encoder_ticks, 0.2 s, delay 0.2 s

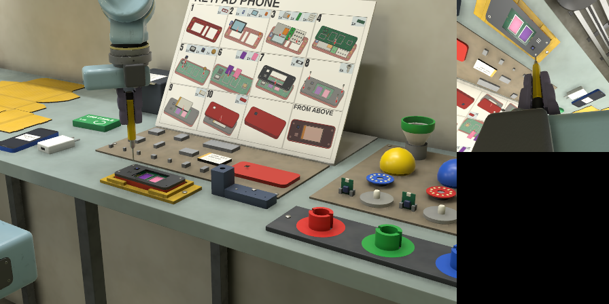R joints -28 27 -47 127 21 45 74, 438 -64 104, -1 0 -100, -79 61 1, 12. Torso joints 524. Base. Camera -332 -830 421, 76 56 -34, 59 -81 -2
1732,2359,1514,3492,2282,2559,2887,12,524,0,0,2048

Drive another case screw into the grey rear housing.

1860,2312,1694,3491,2161,2514,2446,0,524,0,0,2048
